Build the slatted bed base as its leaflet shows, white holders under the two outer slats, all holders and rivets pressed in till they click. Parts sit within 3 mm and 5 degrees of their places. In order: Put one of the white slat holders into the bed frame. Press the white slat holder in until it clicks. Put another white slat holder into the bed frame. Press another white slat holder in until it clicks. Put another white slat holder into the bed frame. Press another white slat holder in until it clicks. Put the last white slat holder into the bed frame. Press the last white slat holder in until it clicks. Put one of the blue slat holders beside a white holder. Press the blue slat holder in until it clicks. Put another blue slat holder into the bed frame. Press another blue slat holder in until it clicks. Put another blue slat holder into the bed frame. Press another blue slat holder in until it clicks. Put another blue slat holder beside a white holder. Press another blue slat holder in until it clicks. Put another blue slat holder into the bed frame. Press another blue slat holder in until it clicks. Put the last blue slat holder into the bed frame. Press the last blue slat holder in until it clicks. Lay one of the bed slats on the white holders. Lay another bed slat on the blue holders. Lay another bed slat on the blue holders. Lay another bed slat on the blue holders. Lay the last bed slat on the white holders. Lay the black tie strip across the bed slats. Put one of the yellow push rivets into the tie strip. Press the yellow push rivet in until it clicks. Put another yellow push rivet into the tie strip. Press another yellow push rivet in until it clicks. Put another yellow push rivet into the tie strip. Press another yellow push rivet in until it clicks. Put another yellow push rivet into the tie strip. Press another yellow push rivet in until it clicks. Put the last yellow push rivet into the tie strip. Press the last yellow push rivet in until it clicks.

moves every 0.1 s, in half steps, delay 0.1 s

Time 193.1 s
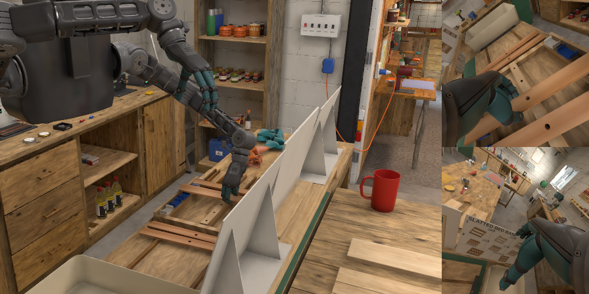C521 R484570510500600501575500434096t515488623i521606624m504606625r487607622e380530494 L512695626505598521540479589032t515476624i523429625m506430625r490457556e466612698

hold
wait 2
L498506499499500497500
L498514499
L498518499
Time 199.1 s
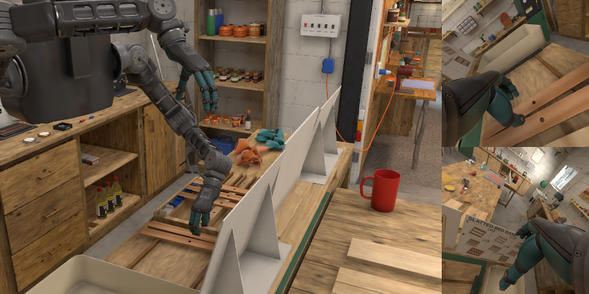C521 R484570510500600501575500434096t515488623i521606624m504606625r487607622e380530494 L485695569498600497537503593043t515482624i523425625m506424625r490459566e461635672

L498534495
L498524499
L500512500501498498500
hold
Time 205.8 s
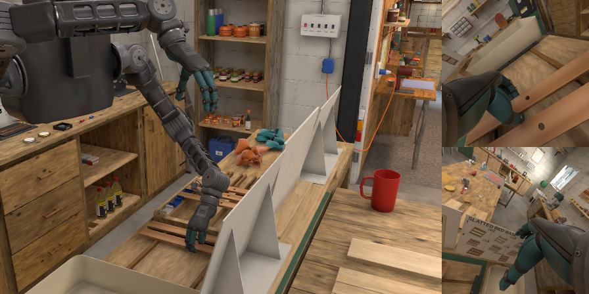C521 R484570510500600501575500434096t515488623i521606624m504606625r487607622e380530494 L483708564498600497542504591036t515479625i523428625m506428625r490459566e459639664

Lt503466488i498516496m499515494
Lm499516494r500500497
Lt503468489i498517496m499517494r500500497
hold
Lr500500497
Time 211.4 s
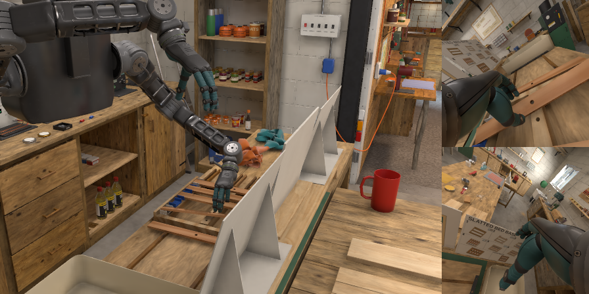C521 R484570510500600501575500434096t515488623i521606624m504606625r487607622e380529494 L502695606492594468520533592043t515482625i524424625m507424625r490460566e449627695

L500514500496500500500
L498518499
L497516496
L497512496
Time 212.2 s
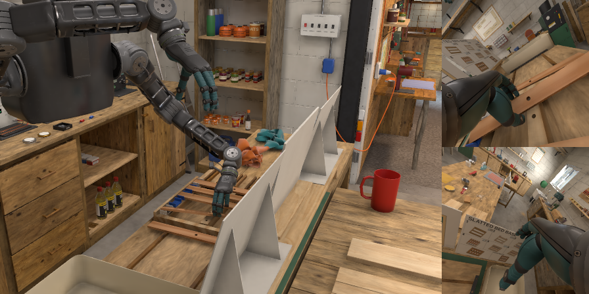C521 R484570510500600501575500434096t515488623i521606624m504606625r487607622e380529494 L501700605492594466520535592043t515482625i524424625m507424625r490460566e448629693

hold
hold
Lt500493500i500505500m500505500
hold
Lt500493500i500505500m500505500
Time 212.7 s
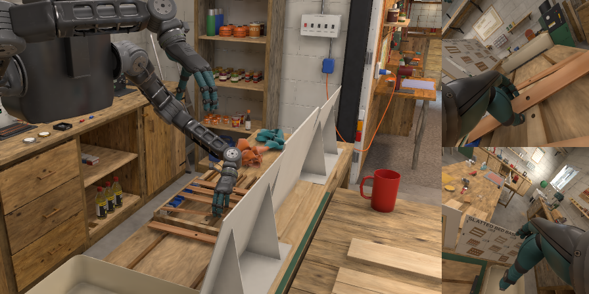C521 R484570510500600501575500434096t515488623i521606624m504606625r487607622e380529494 L501700605492594466520535592038t515479625i524427625m507426625r490460566e448629692

Lt500498500i500501500m500501500
Lt501486497i499506499m499506498r500499498
Lt502473492i498513497m499512496r500500497
Lt503465487i498517495m499516494r500500497
Lt504467487i498517495r500500497
Lt504467488i498519495m500518494r500500497
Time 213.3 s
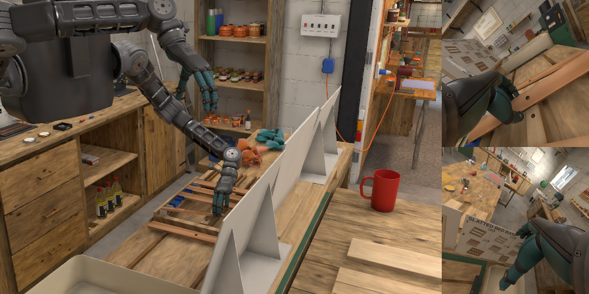C521 R484570510500600501575500434096t515488623i521606624m504606625r487607622e380529494 L501700605492594466520535592032t515475624i523428625m506428625r490460563e448629692

Lr500500497
Lr500500497
hold
Lt503466487i498518495m499517494r500499497
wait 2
Lr500499499
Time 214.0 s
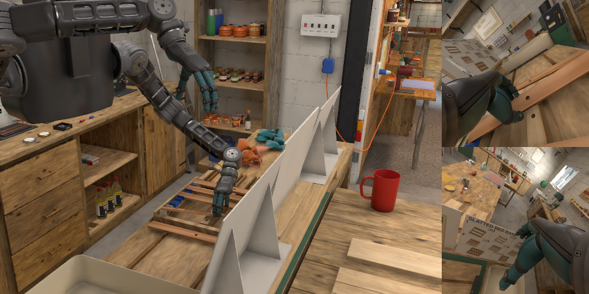C521 R484570510500600501575500434096t515488623i521606624m504606625r487607622e380529494 L501700605492594466520535592032t515476624i523429625m507429625r490459557e448629692

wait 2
L501480498r500499499
L501462498
L502456501503502499500
L501462503507502499500
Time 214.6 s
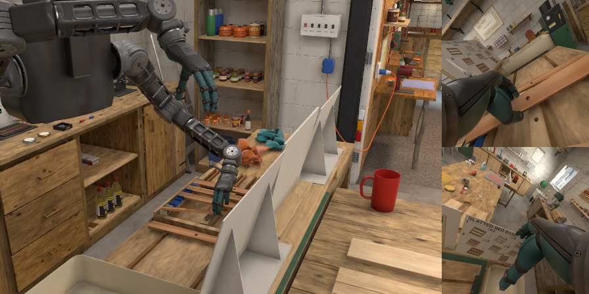C521 R484570510500600501575500434096t515488623i521606624m504606625r487607622e380529494 L501696604493594466521535592032t515476624i523429625m507429625r490457556e448628694

L503470504511504497500
L504482505516506495500
L504492505524508493500e537466511
L506496506530508491500e545462509
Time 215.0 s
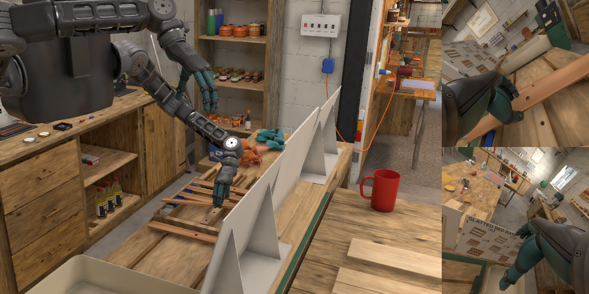C521 R484570510500600501575500434096t515488623i521606624m504606625r487607622e380529494 L502691605494596474524527593032t515475624i523429625m507429625r490457555e452623698

L509496509531510490500
L507498508533510491500
L505498507533510491500
L505498507531510490500
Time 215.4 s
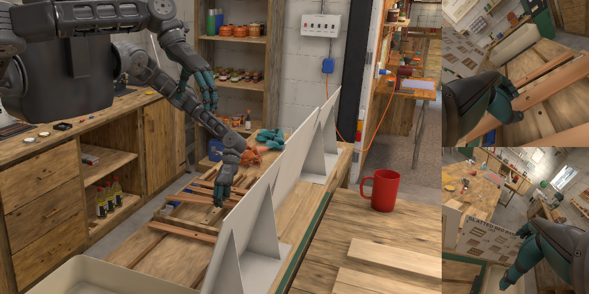C521 R484570510500600501575500434096t515488623i521606624m504606625r487607622e380530494 L503690608500600496531504595032t515475624i523429625m507429625r490457555e461616698

L505500507527508492500
L504502505522506494500
L504508505516504495500
L503514504512504495500
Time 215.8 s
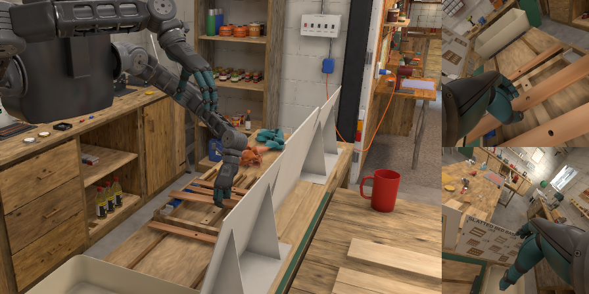C521 R484570510500600501575500434096t515488623i521606624m504606625r487607622e380530494 L505690610506599516536483592032t515475624i523429625m507429625r490457555e466614695

L501522503508502498500
L500522500
L498514499
hold
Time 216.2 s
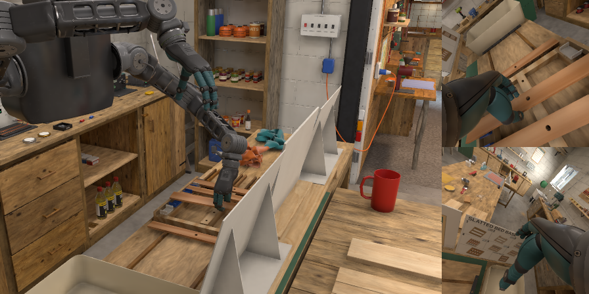C521 R484570510500600501575500434096t515488623i521606624m504606625r487607622e380530494 L505694611509597522537477590032t515475624i523429625m507429625r490457555e467616693

hold
hold
L500500500
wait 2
L501504503504502497500
L501510503506502497500
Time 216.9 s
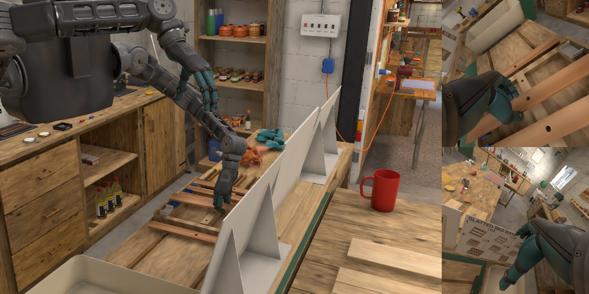C521 R484570510500600501575500434096t515488623i521606624m504606625r487607622e380530494 L505695611509597522537477590032t515475624i523429625m507429625r490457555e467616693

L500514500
L498514499
L495510502
L495508502
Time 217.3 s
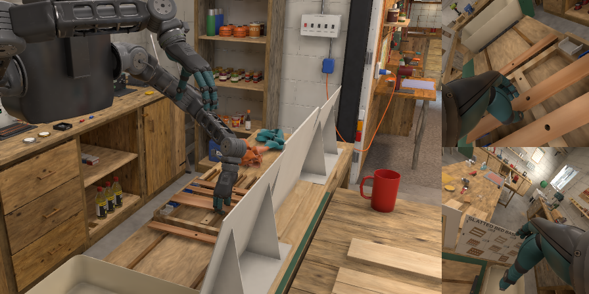C521 R484570510500600501575500434096t515488623i521606624m504606625r487607622e380530494 L505697611510596524537474589032t515475624i523429625m507429625r490457555e467617692

L495506502501500503500
L496506498503500504500
L497504494
L497504489
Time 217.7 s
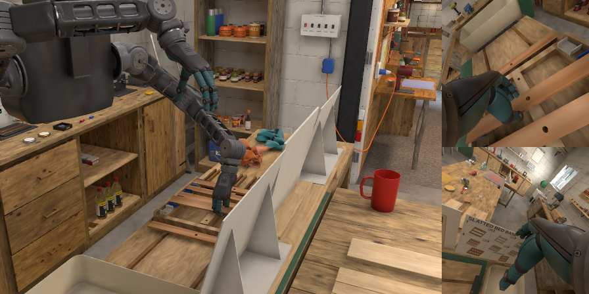C521 R484570510500600501575500434096t515488623i521606624m504606625r487607622e380530494 L504699611509596525537473589032t515475624i523429625m507429625r490457555e467618691

L499500490
L501500494499500502500
L501500498491500504500
L502504501482500508500t505466487i499517495
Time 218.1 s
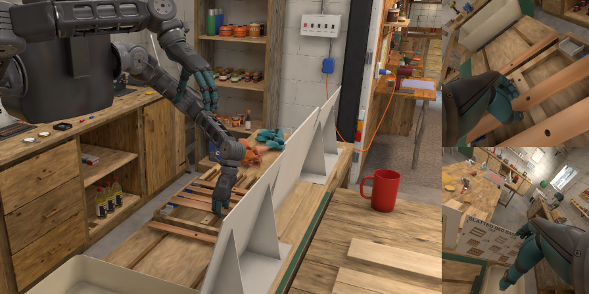C521 R484570510500600501575500434096t515488623i521606624m504606625r487607622e380530494 L504699610509596525538473589032t514476624i523429625m507429625r490457555e467619690

L502506505475500512500
L502506505475500512500
L501504503484500507500
hold
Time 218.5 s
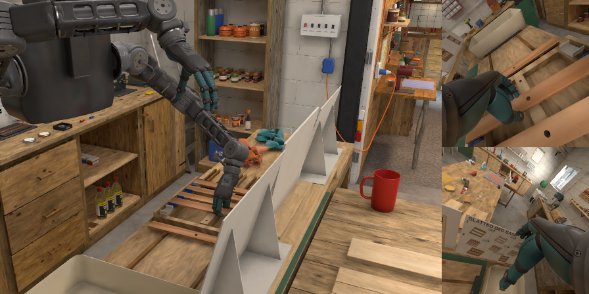C521 R484570510500600501575500434096t515488623i521606624m504606625r487607622e380530494 L504700610502599511539490591032t515476625i524429625m507429625r490457555e464619692

L501500498
hold
hold
L502502501495500502500
L503504504489500503500
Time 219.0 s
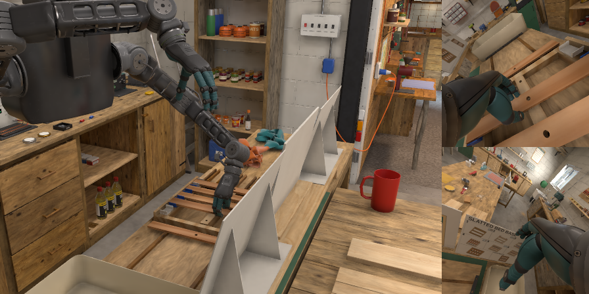C521 R484570510500600501575500434096t515488623i521606624m504606625r487607622e380530494 L504701610501600508539492592032t515476625i524429625m507429625r490457555e464620692

L501506503
L499506502496500503500t503473492i498513497m499513496
Lt501491498i499504499m500504499
Lt500501500i500499500m500499500
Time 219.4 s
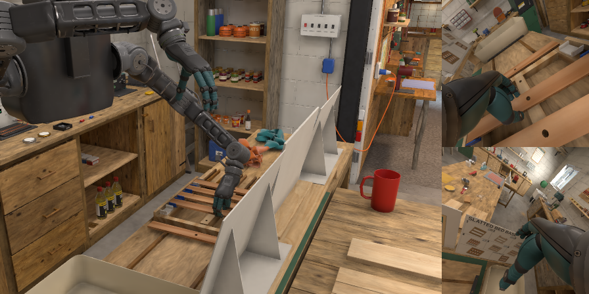C521 R484570510500600501575500434096t515488623i521606624m504606625r487607622e380530494 L504702611499600503540498592032t515476625i524429625m507429625r490457555e463621692

Lt500503500i500497500m500497500
Lt500505500i500495500m500495500
Lt500507500i500493500m500493500r500502505
Lt500505500i500497500m500497500r500503506
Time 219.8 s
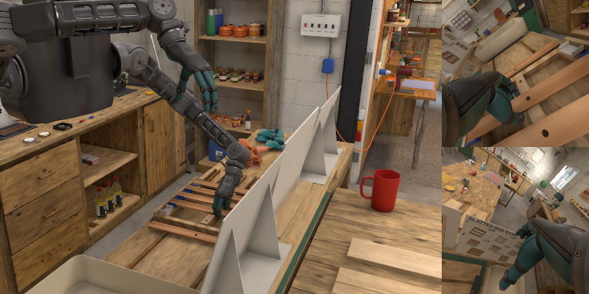C521 R484570510500600501575500434096t515488623i521606624m504606625r487607622e380530494 L504702611498600503540498592039t515480625i524426625m507426625r490457555e463621692

Lt500502500i499500500m499500500r500503507
Lt500499500r500500506
L500498500i500501500
L500494500m500501500
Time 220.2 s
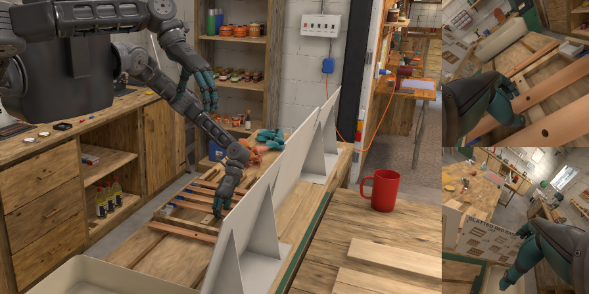C521 R484570510500600501575500434096t515488623i521606624m504606625r487607622e380530494 L504702611498600503540498592046t515484625i523423625m506423625r490460563e463621692

L500480500r500500501
L499466497t500498500i500501500
L495464488t500499500
L488470475
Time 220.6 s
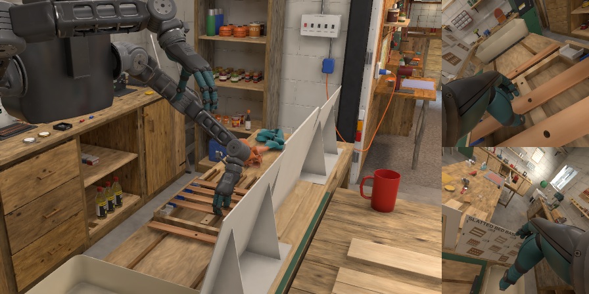C521 R484570510500600501575500434096t515488623i521606624m504606625r487607622e380530494 L504698610499600503540498592044t515483625i524423625m506424625r490460566e463619694

L480482457498500499500
L476492441
L466498422496500500500
L459500409
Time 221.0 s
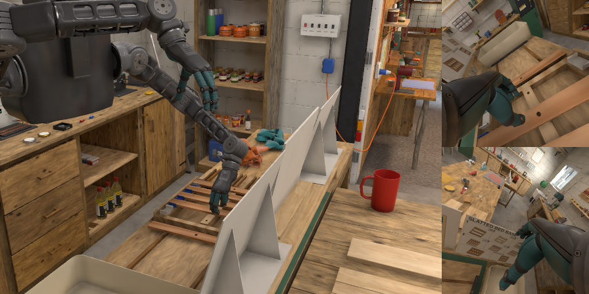C521 R484570510500600501575500434096t515488623i521606624m504606625r487607622e380530494 L501694603499600502539498592043t515482625i524424625m506424625r490460566e464620692

L458500411496500500500
L463500418496500500500
L471504436496500500500
L477512451496500498500
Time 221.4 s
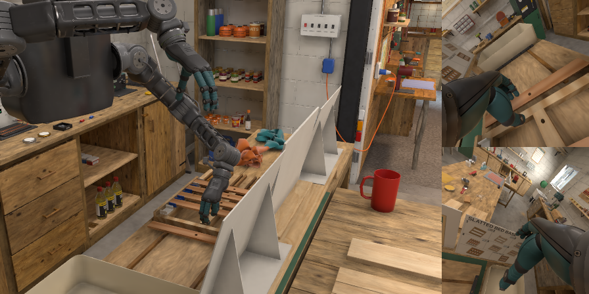C521 R484570510500600501575500434096t515488623i521606624m504606625r487607622e380530494 L492694585499600500540501592043t515482625i524424625m506424625r490460566e464627683

L485524469
L492534482
L498534492
L498528499
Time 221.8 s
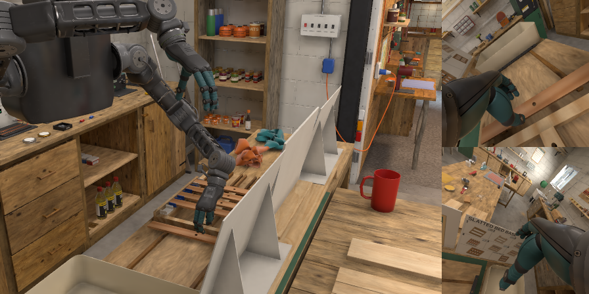C521 R484570510500600501575500434096t515488623i521606624m504606625r487607622e380530494 L489698577500600498540502592043t515482625i524424625m506424625r490460566e462632677

L499516502
hold
L500500500
hold
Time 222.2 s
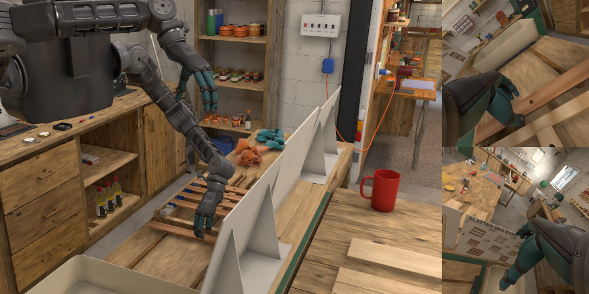C521 R484570510500600501575500434096t515488623i521606624m504606625r487607622e380530494 L489702577500600498540502592043t515482625i524424625m506424625r490460566e462633676

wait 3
L500506500
L500512500
L500516500
L501516498
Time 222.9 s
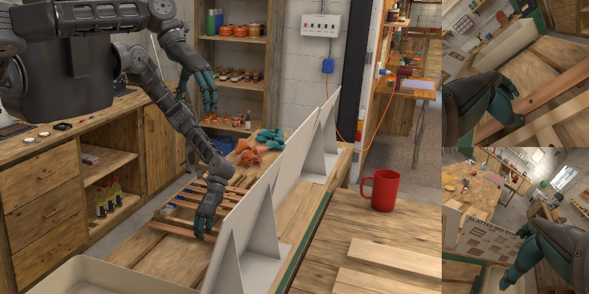C521 R484570510500600501575500434096t515488623i521606624m504606625r487607622e380530494 L489703577500600498540502592043t515482625i524424625m506424625r490460566e461633675

L498512495
L496506491
L495502488
L497500489
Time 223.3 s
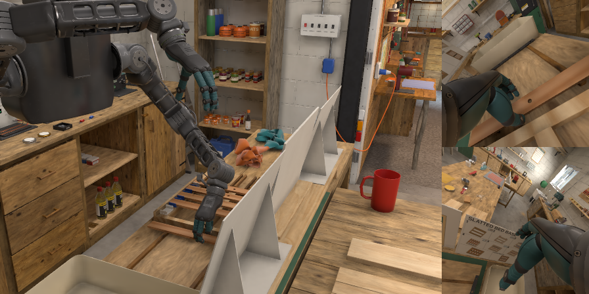C521 R484570510500600501575500434096t515488623i521606624m504606625r487607622e380530494 L488706576500600498540502592044t515482625i524424625m506424625r490460566e461634674

L498502495
L501506503
L500508504t500500499
L501508503
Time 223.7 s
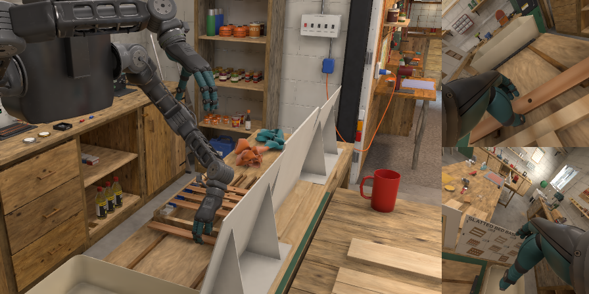C521 R484570510500600501575500434096t515488623i521606624m504606625r487607622e380530494 L488706575500600498540502592044t515482625i524424625m506424625r490460566e461634673

L500504500
hold
Lt500496501i500505500m500505500
hold
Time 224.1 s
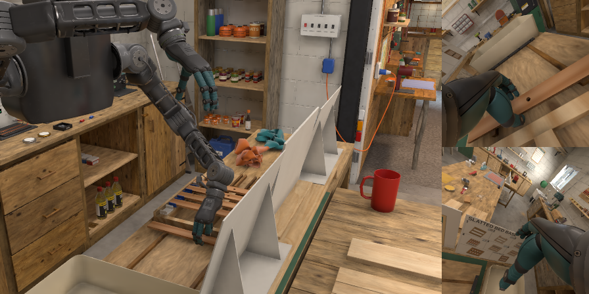C521 R484570510500600501575500434096t515488623i521606624m504606625r487607622e380530494 L488707575500600498540502592043t515482624i524424625m506424625r490460566e460635673

Lt500496500i500505500m500505500
Lt500495500i500505500m500505500
Lt500500499i500503500m500501500
Lt501487498i499506499m500506498r500500499
Lt502474493i498511497m500511496r500500497
Lt503464488i498516495m500516494
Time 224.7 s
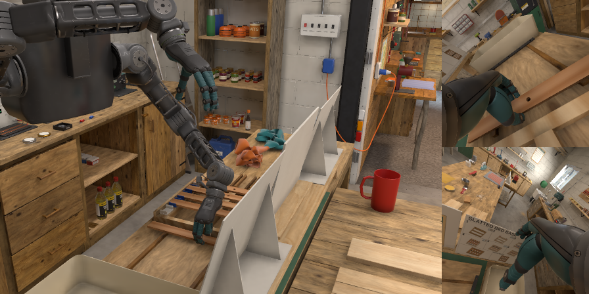C521 R484570510500600501575500434096t515488623i521606624m504606625r487607622e380530494 L488707575500600498540502592034t515479624i524430626m506430625r490460565e460635673

Lt503466488r500500497
Lt503466488i498518495m499517494r500500497
hold
Lr500500497
hold
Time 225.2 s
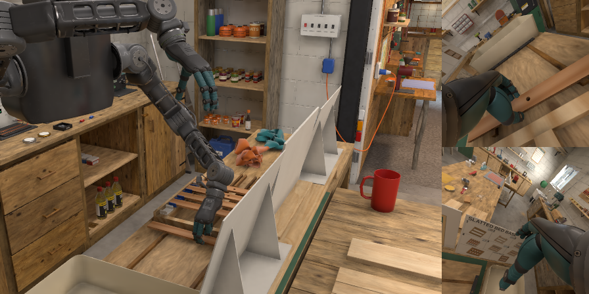C521 R484570510500600501575500434096t515488623i521606624m504606625r487607622e380530494 L488707575500600498540502592032t515477624i524431626m506430625r490460560e460635673

L500496500t504466488r500499497
L500480500
L502460501
L504442502m499517493r500499499
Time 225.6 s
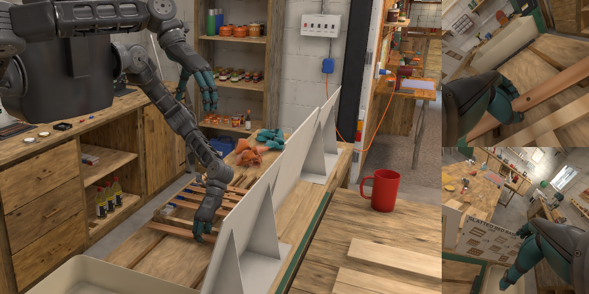C521 R484570510500600501575500434096t515488623i521606624m504606625r487607622e380530494 L488705575500600498540502592032t515477624i523431626m506430625r490459557e461634673

L504434505
L507442513504500500500
L512458525508500498500r500499499
L521476541515500494500
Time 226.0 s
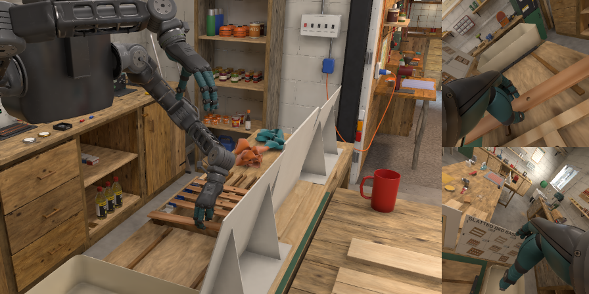C521 R484570510500600501575500434096t515488623i521606624m504606625r487607622e380530494 L489693577501600500540500592032t516477624i523431626m506430625r490458556e464630677

L528488557520498493500
L531496563522498494500
L530500562520498493500
L523508549517498494500
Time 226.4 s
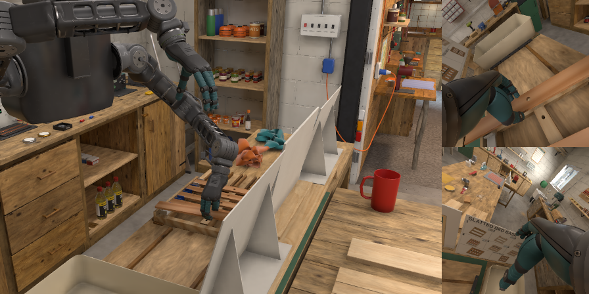C521 R484570510500600501575500434096t515488623i521606624m504606625r487607622e380530494 L495690589506599513538486591032t516477624i523431626m506430625r490457556e467625683

L516514536514498496500
L510520519
L505520507503500499500
L501514503
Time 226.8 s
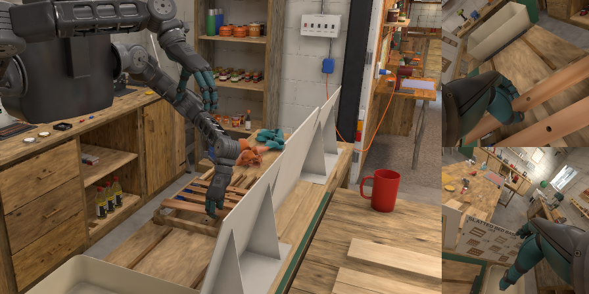C521 R484570510500600501575500434096t515488623i521606624m504606625r487607622e380530494 L498693596508598521537478590032t516477624i523431626m506430625r490457556e468622685

hold
hold
hold
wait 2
Lt502466487m500516494
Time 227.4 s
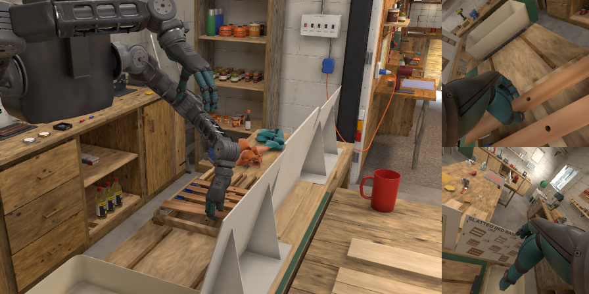C521 R484570510500600501575500434096t515488623i521606624m504606625r487607622e380530494 L498694596508597521537478590032t516477624i523431626m506430625r490457556e468622685

hold
hold
L501508498502502501500
L501514498506502501500
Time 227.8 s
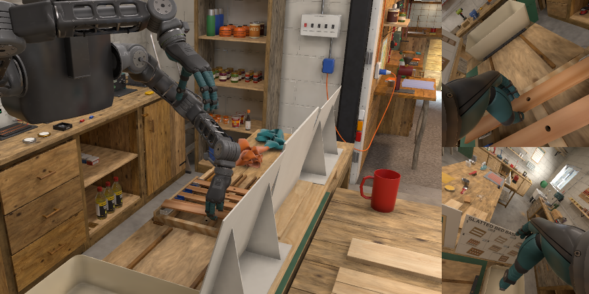C521 R484570510500600501575500434096t515488623i521606624m504606625r487607622e380530494 L498694596508597521537478590032t515477624i523431626m506430625r490457556e468622685

L499516497
L497516501
L496512503
L495506502
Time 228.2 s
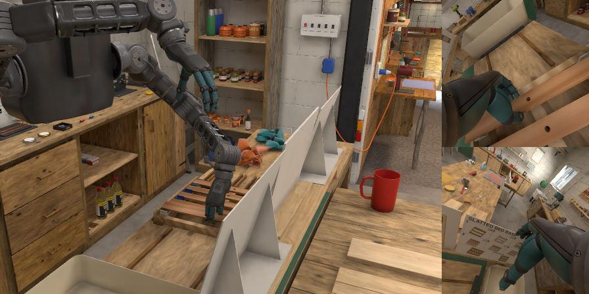C521 R484570510500600501575500434096t515488623i521606624m504606625r487607622e380530494 L498698596508597523537475589032t515477624i523431626m506430625r490457556e468624683

L496504500501500503500
L496506498
L497506494501500503500
L497502489501500503500
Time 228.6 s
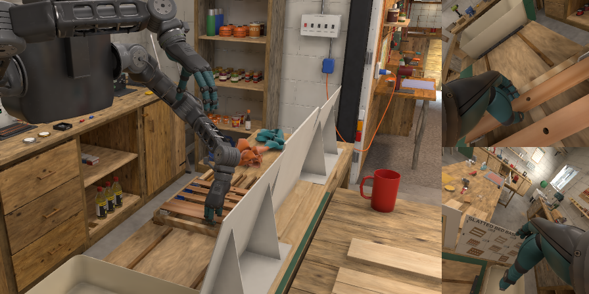C521 R484570510500600501575500434096t515488623i521606624m504606625r487607622e380530494 L497699596507597524538475589032t515477624i523431626m506430625r490457556e467624682

L499500490
L499500493499500502500
L501502498491500504500
L501504503482500508500
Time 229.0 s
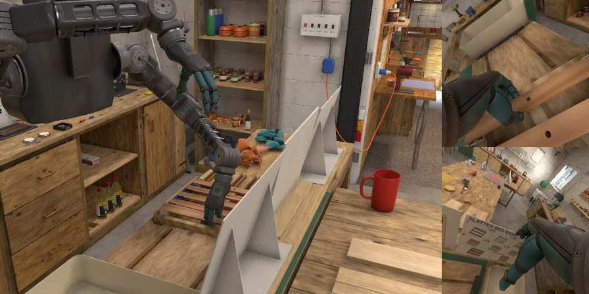C521 R484570510500600501575500434096t515488623i521606624m504606625r487607622e380530494 L497699594505597524538476589032t515478624i523431626m506431625r490457556e468625681

L502506505476500510500
L502506505476500510500
L501504503484500507500
L500502500494500503500
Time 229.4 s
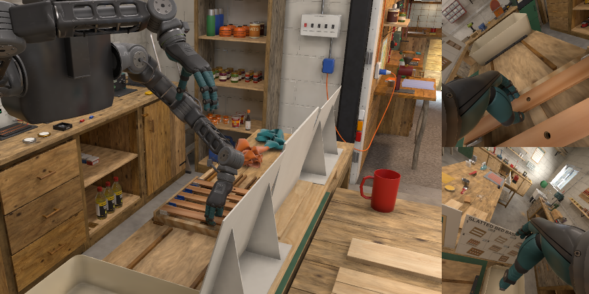C521 R484570510500600501575500434096t515488623i521606624m504606625r487607622e380530494 L497701595499600508539493592032t515478624i523431626m506431625r490457556e465625684

hold
hold
hold
L500492500
L500484500
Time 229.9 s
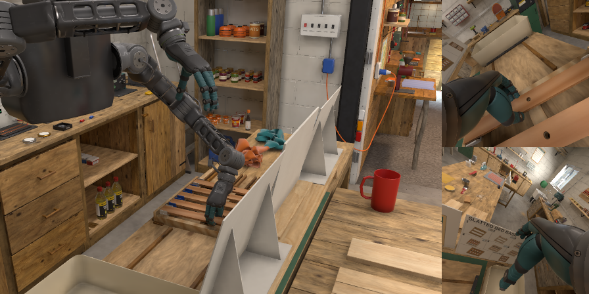C521 R484570510500600501575500434096t515488623i521606624m504606625r487607622e380530494 L497701595498600507539494592032t515478624i523431626m506431625r490457556e465625684

L501478498
L500480500
L502484501504500497500
L502490501506500497500
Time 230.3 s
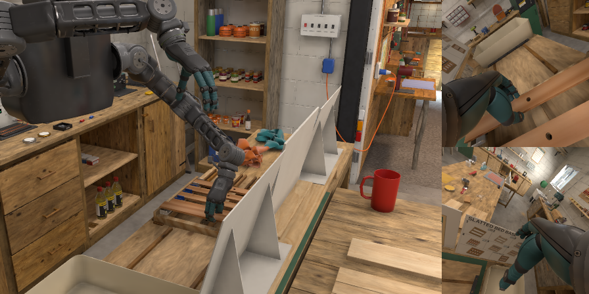C521 R484570510500600501575500434096t515488623i521606624m504606625r487607622e380530494 L497697595498600507539494592032t515478624i523431626m506430625r490457556e465624685

L503492499513500493500
L503494499516500491500
L502494501516500491500
L502496501514500492500
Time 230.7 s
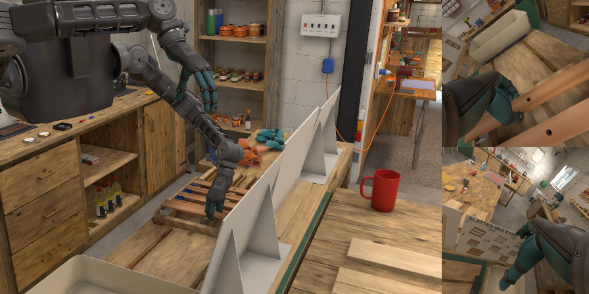C521 R484570510500600501575500434096t515488623i521606624m504606625r487607622e380530494 L498695595504599516538484591032t515478624i523431626m506430625r490457556e467623685

L502496501510500494500
L503498499506500497500
L500500500504500497500
L500500500
